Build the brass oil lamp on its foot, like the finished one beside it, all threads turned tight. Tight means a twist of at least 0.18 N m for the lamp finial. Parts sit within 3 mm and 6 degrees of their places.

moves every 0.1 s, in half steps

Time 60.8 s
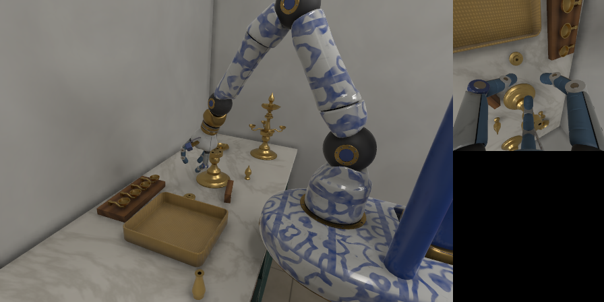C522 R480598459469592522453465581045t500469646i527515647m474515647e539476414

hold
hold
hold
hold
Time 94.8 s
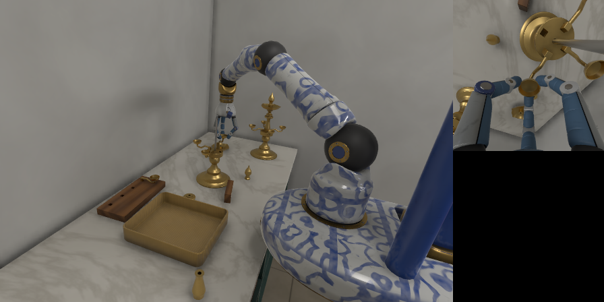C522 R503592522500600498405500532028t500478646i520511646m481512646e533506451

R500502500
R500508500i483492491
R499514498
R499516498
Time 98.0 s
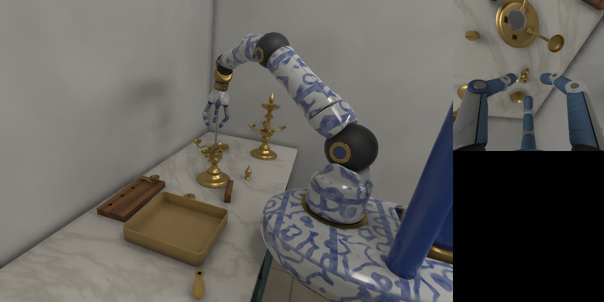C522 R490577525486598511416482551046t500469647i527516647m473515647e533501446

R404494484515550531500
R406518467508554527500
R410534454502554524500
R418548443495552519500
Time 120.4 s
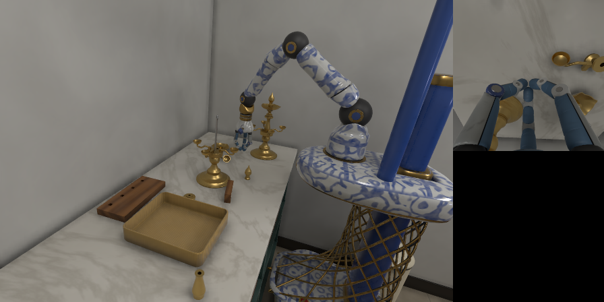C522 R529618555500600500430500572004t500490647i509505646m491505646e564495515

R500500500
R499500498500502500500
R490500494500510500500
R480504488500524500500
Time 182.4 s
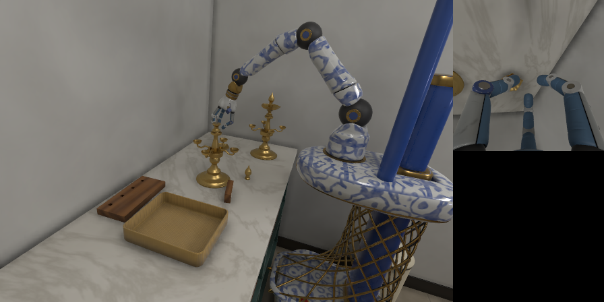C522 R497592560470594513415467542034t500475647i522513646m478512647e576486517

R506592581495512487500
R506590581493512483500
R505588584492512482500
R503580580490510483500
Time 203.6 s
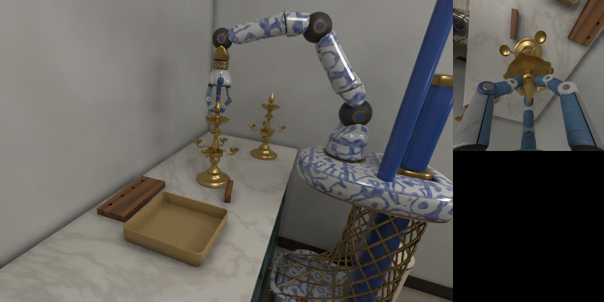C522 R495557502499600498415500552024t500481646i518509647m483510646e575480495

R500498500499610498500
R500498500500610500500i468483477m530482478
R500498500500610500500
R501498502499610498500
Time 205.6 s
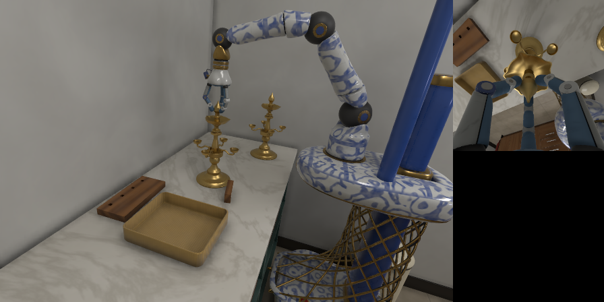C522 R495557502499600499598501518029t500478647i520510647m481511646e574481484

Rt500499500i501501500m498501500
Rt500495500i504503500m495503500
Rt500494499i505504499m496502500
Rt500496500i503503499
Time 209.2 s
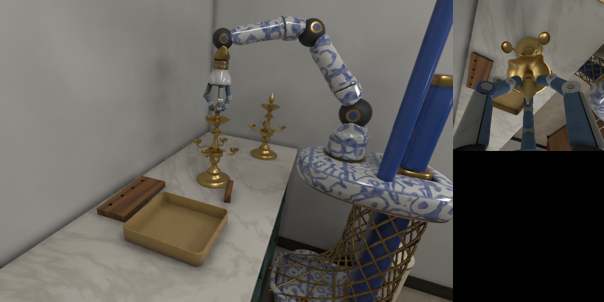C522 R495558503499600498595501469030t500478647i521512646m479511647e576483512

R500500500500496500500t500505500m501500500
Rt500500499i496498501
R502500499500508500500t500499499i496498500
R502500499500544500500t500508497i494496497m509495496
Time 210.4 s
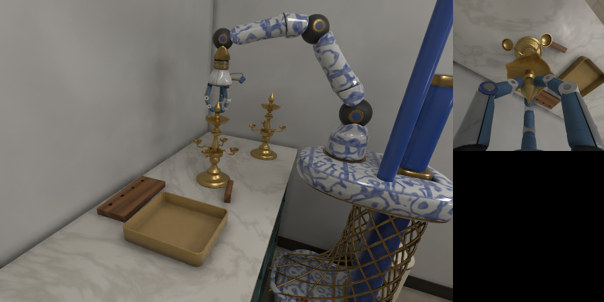C522 R496558503499600499468499405023t500482646i518509646m483512646e576481503

R499500498497608499500
R497500499499608498500
R497500499499610498500i469486479m529478478
R497500499497610499500
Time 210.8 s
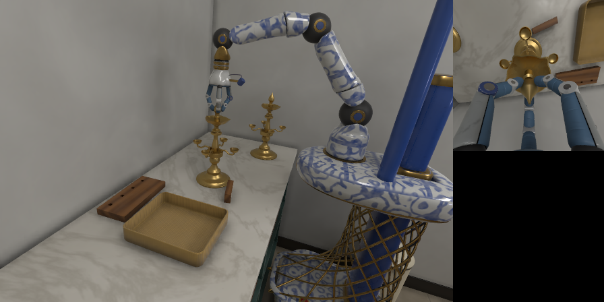C522 R496558502499600499410499456023t500482646i518509646m482512646e576480499

R497500499497610499500
R498500501497608499500
R498500501499610498500
R498500501499610498500
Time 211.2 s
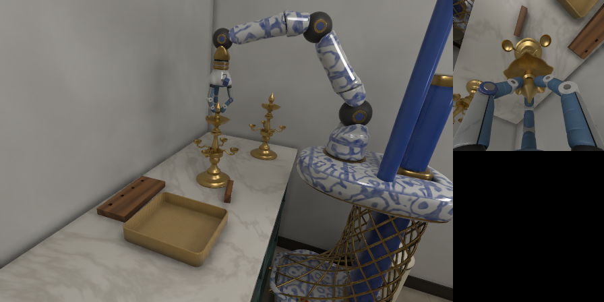C522 R496558502499600499406500534023t500482646i517509646m482512646e575480496

R498500501497610499500
R499500503498608501500i469486478m528477478
R499500503500608500500
R499500503499608498500
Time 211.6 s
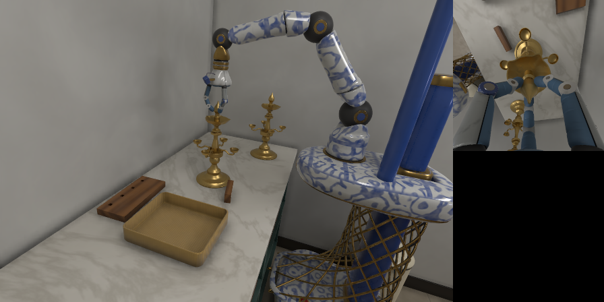C522 R495558502499600499457501590023t500482646i517509646m482511646e575480492

R499500503499608498500
R501500502500610500500
R501500502500608500500
R504500503499608498500i468487478
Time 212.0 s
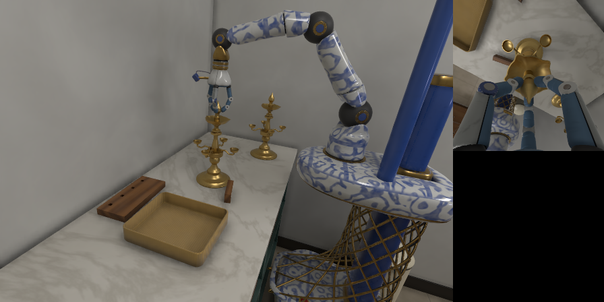C522 R495558502499600499534502594023t500482646i517509646m482511646e574480489

R504500503499610498500
R503500501500610500500
R504500500500610500500
R504500500499610498500
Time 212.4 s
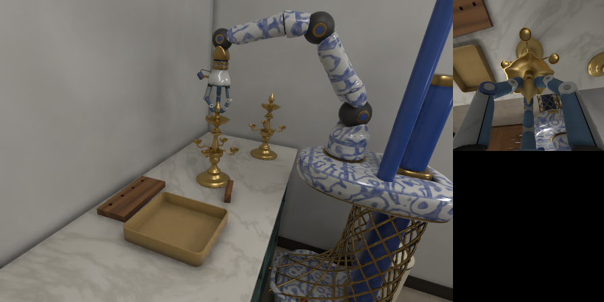C522 R495558503498600498591502541023t500482646i517510646m482511646e574481485

R503500498499602498500
R503500498499564498500
R503500498500524500500
hold
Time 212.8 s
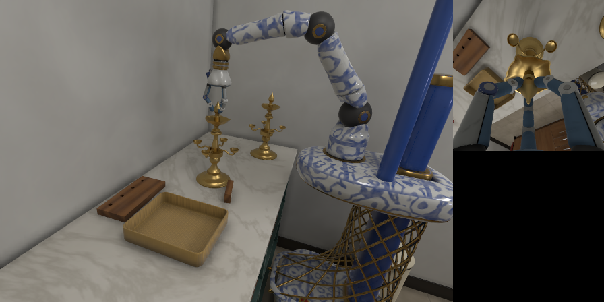C522 R495558503498600498600502503023t500482646i517510646m481511646e573481483

hold
R502498499500500500500
hold
hold
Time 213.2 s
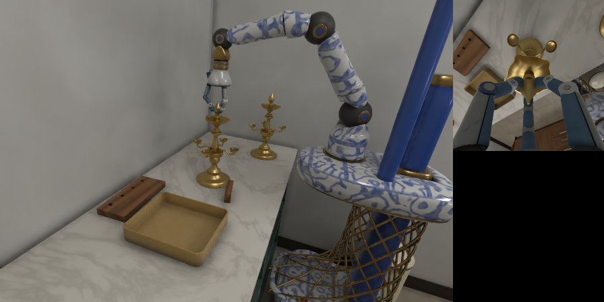C522 R495558503498600498600502503023t500482646i516510646m481511646e573481483

hold
R502500499500500500500
hold
hold
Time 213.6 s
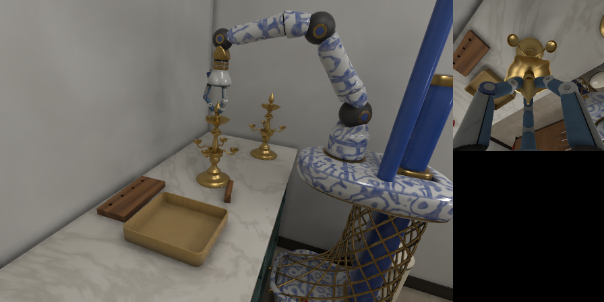C522 R495558503498600498600502502023t500482646i516510645m481510646e573481483

hold
Rt500524487i471486480m529480480
Rt500512495i485493492m514489492
Rt500499500i499500500m501500500
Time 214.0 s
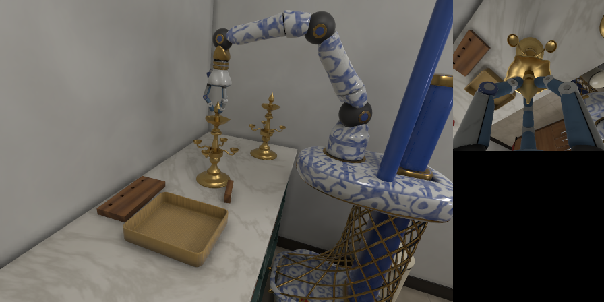C522 R495558503498600498600502502025t500481647i517510646m480511646e573481483

Ri501501500m499500500
R500500500t500499500i501501500m499500500
R500500500t500499499i501501499m499501499
Rt500498499i502502499m498501499
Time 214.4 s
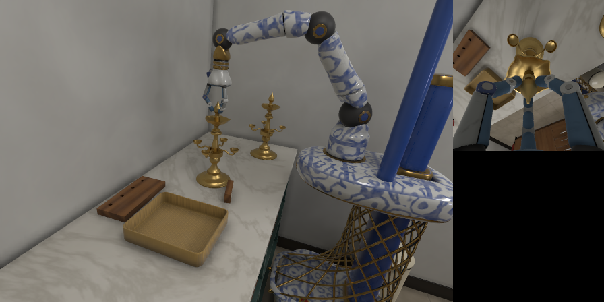C522 R495558503498600498600502503029t500478646i519511646m479512646e573481483

Rt500493500i505503500m495503500
Rm496502501
Rm499501500
Rt500499500
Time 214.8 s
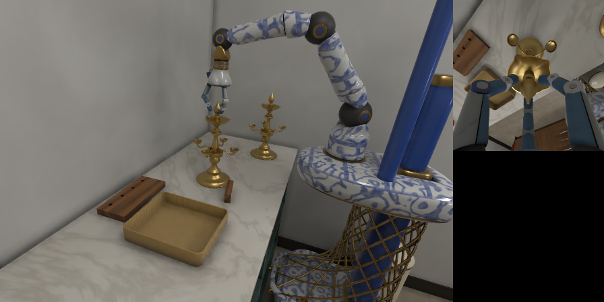C522 R495558503498600498600502503040t500472647i523514646m475514646e573481483

R502500499i501500501m501500500
R505500497499498498500
R505500497502470499500
R502500499503426501500
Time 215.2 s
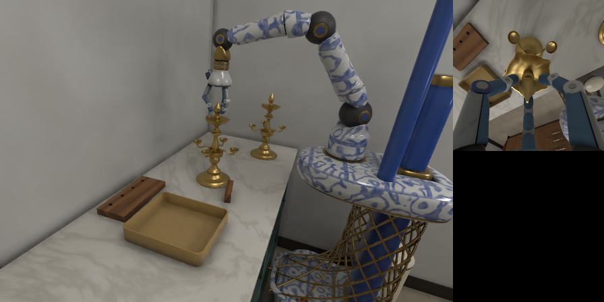C522 R496558502499600499598502518040t500472647i524514647m476514646e574481483

R500500500501396502500
R500498500500388500500
R500498500501386502500
R500500500501386502500
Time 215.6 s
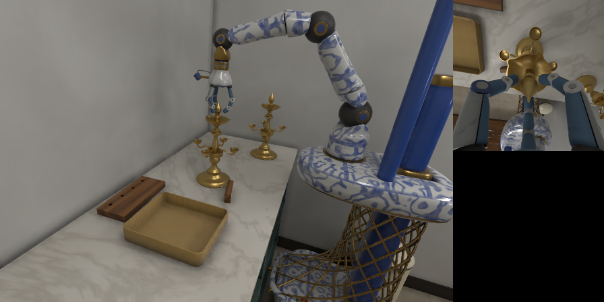C522 R496558502499600499554502584040t500472647i524514647m476514646e575480487

R501500502501386502500
R498500501501386502500
R500500500501386502500
R500498500500388500500
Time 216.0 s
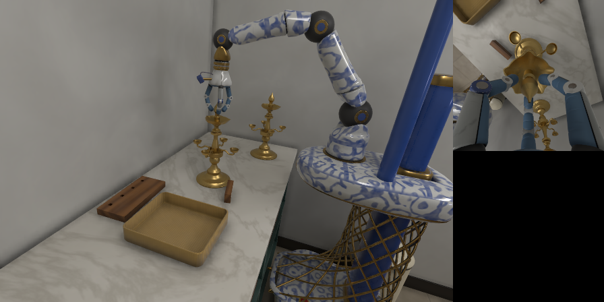C522 R496558502498600499475501597040t500472647i524514647m476514646e575480490

R500498500500386500500
R500500500501386502500
R500500500501386502500
R501500502501386502500
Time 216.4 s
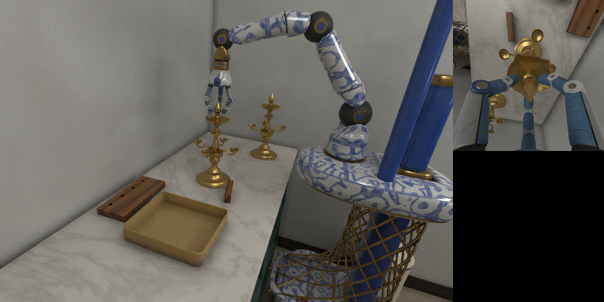C522 R496558502499600499412499547040t500472647i524514647m476514646e576480494

R501500502501386502500
R500498500501388502500
R500498500501386502500
R500500500501386502500
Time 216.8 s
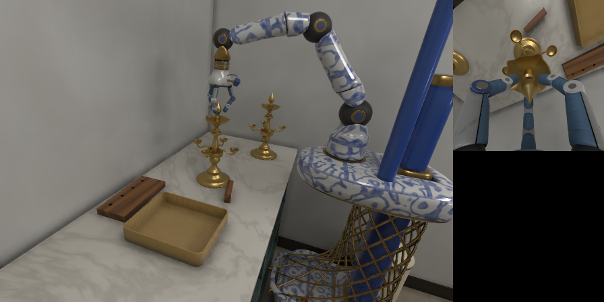C522 R496558502498600498406498467040t500472647i524514647m476514646e576480498

R500500500501386502500
R500500500503386501500
R501500502503386501500
R500500500501386502500
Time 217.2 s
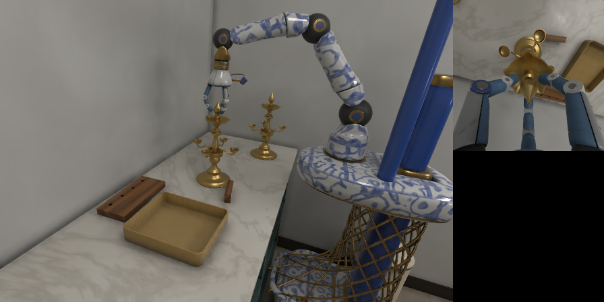C522 R496558502499600499461498408040t500472647i524514647m476514646e576480502

R500500500501388502500
R500500500501386502500
R500500500501386502500
R500498500501386502500i499500500
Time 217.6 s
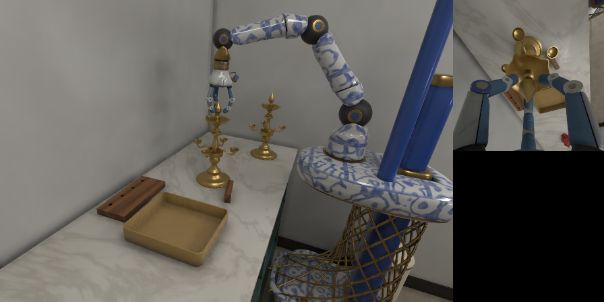C522 R496558502499600498542499409040t500472647i524514647m476514646e576481506

R501498502503388501500t500505500i495497500m504498500
R501500502503388501500
R500500500501416502500t500505500i495497500m504498500
R500500500498460501500t500505500i495497500m504498500
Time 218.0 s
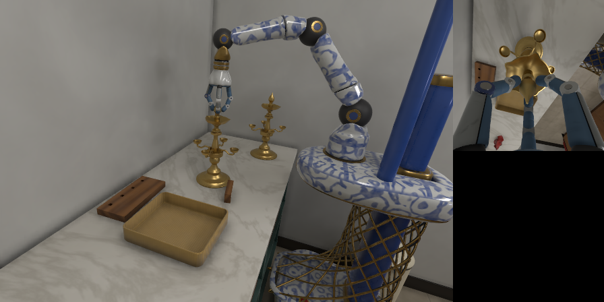C522 R496558502499600499589501455030t500477647i519511647m480512647e576482510

Rt500499500i495497500m504497500
R500500500500500500500t500499500i495497500m500499500
Rt500508497i492495496m508495496
R500500500500528500500t500519492i480488487m521488488
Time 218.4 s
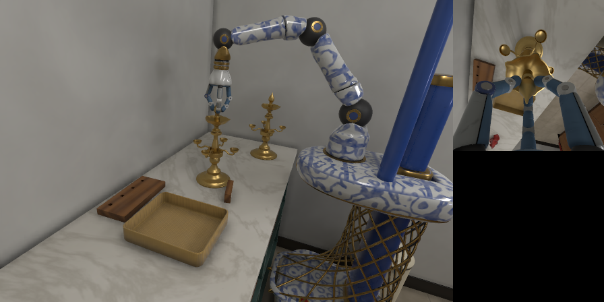C522 R496558502499600498589500455026t500478647i516509647m481511646e576483511

R499500498499570498500t500521491i476487484m524487486
R499500498499598498500t500519491i477487485m523486486
R500500500499608498500t500520490i475486483m524485485
R500500500499610498500t500522488i472484480m526483482
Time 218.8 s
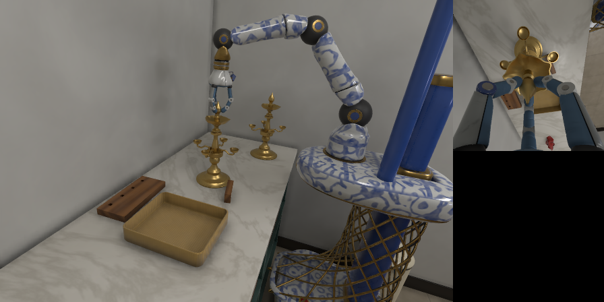C522 R496558502499600498539499408024t500480646i516509647m482511646e576481507

R500500500499608498500t500524486i470483477m529481479
R500500500499608498500t500525486i469482476m530481478
R500500500499610498500
R500500500499608498500
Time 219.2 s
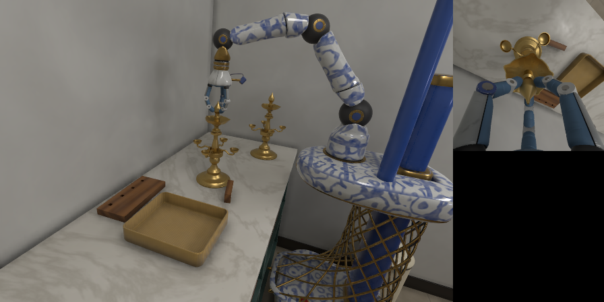C522 R496558502499600498462498408024t500480646i516510646m482512646e576480503

R500500500499610498500
R501500502499608498500
R501500502499608498500
R501500502499610498500
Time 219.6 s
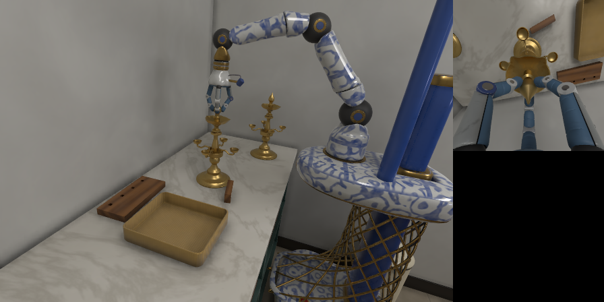C522 R496558502499600499407498462024t500480646i516510646m482512646e576480499

R501500502499608498500
R501500502499608498500
R504500503497610499500
R504500503497610499500
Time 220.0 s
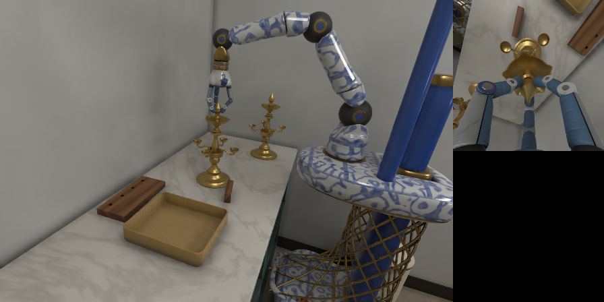C522 R495558502498600498408499539024t500480646i516510647m483512646e576480495

R504500503499610498500i468483476m529480478
R503500501499608498500
R504500500499608498500
R504500500499608498500
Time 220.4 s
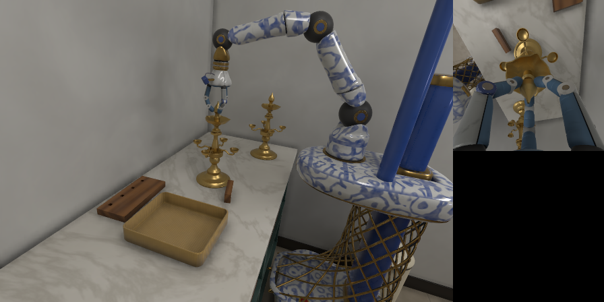C522 R495558502498600499463501593024t500480646i516510647m483512645e575480492

R504500500499608498500
R504500500499608498500
R504500500497610499500
R506500499497608499500m528480479
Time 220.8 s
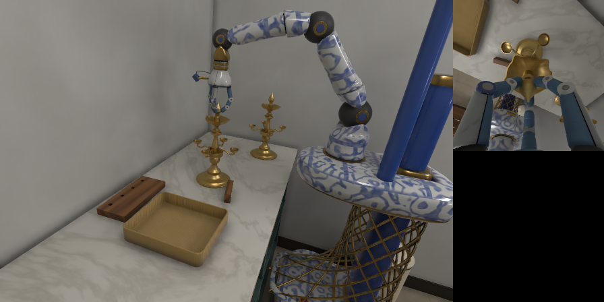C522 R495558503498600499541502591024t500480646i516509647m483511645e574480488

R505500497499608498500
R505500497498608497500
R505500497499610498500
R504500495499610498500i467484476
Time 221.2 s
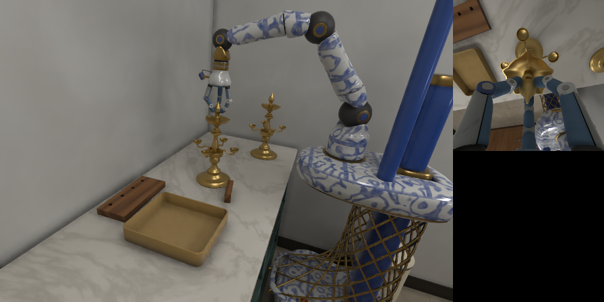C522 R495558503498600499594502535024t500480646i516509646m483511645e574481484

R504500495499608498500
R503500496497580499500
R503500496499538498500
hold
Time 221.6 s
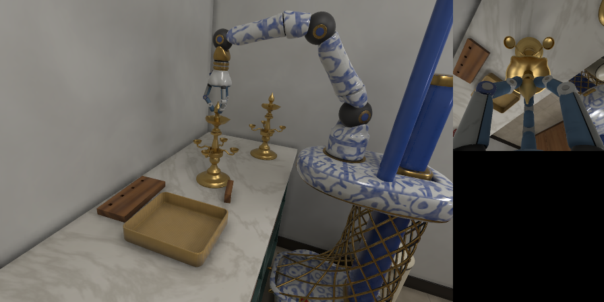C522 R495558503499600499599501489024t500480646i516509646m483511645e573482481

hold
R502498499500500500500
hold
hold
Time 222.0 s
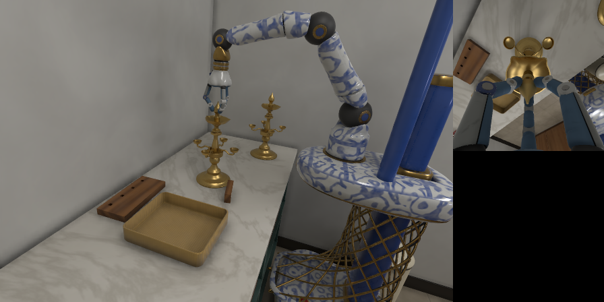C522 R495558503499600499599501489024t500480646i516510646m482511646e573482481

hold
hold
R500500500500500500500
hold
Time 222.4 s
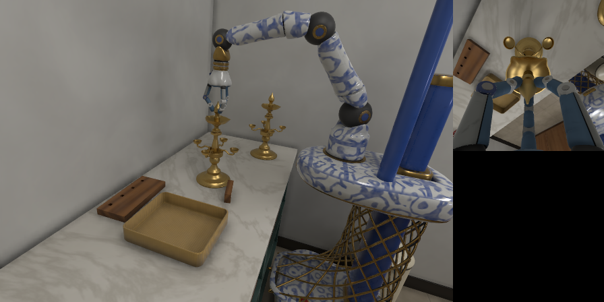C522 R495558503499600499599501489024t500480646i516510646m482511646e573482481

hold
hold
Rt500517492i477489486m520486488
Rt500504499i494497498m505496498
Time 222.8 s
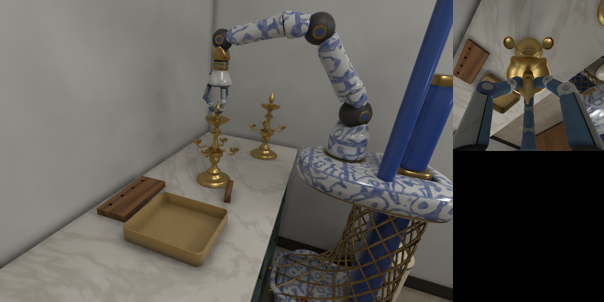C522 R495558503499600499599501489024t500480646i516510646m482511646e573482481

Rt500499500i501500500m499500500
Rt500499500i501501500m499500500
Rt500499499i501501499m499501499
Rt500498499i501501499m499501499
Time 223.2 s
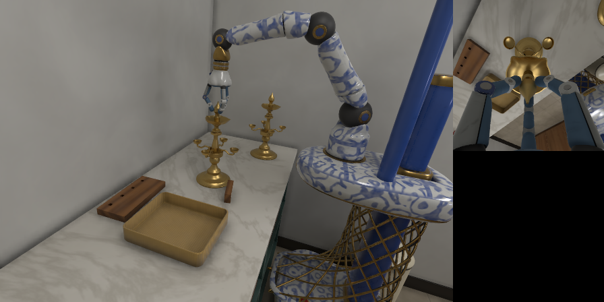C522 R495558503499600499599501489029t500477646i518511647m480513646e573482481

Rt500495500i507504500m496502500
Rt500495500m495502501
Rt500497501i505502500m497501501
hold
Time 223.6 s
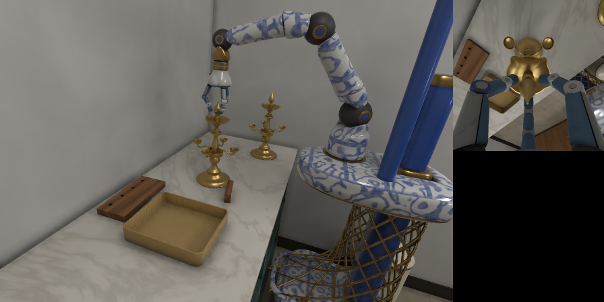C522 R495558503499600499599501489040t500472646i524514647m476514646e573482481

R502498499
R503500496
R502500495498484501500
R501500497498444501500
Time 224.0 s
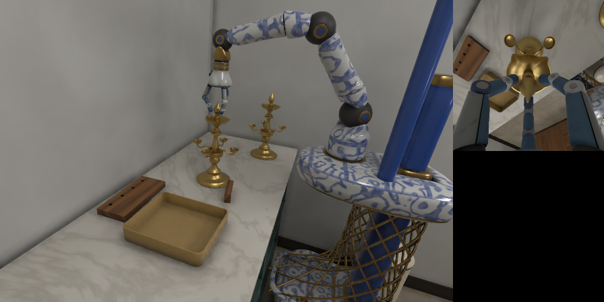C522 R496558502499600498600501498040t500472647i524514646m476514646e573481481

R500500500500406500500
R500500500501388502500
R500500500501386502500
R501498502501388502500
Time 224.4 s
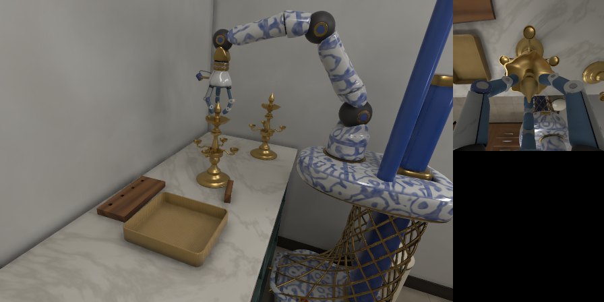C522 R496558502499600499572502570040t500472647i525514646m476514646e574481485

R499498503501386502500
R498500501501386502500
R500500500501386502500
R500500500501386502500
